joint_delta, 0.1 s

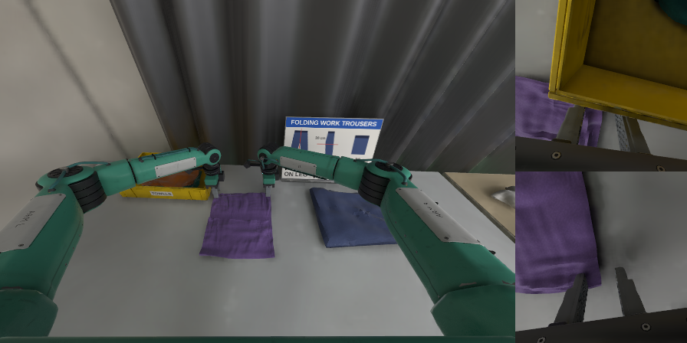R joints 77 14 -92 67 -97 82 -37, 675 -46 22, -6 0 -100, 100 1 -6, 33. L joints 78 31 -94 77 84 -80 -43, 668 187 23, -6 0 -100, 100 0 -6, 35. Torso joints 631. Base. Head 0 42. Camera 141 1 628, 74 0 -67, 0 -100 0

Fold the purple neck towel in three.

R498500499499499497499500 L502500492499503507500500 B500500500
